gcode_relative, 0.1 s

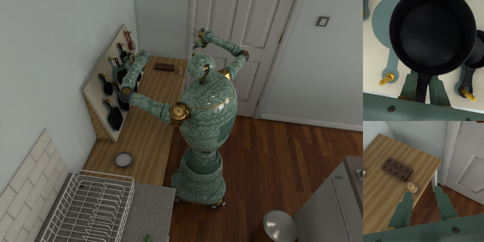R 512 -510 1091, 63 -19 -75, -28 -96 1, 38. L 634 194 1184, 71 44 -55, -52 86 1, 20. Base. Camera -561 1033 2218, 41 -54 -73, -76 -64 4

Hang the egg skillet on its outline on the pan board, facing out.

T2 G91 G1 X0.0 Y0.0 Z0.0 A0.0 B0.0 C0.0 S9.4
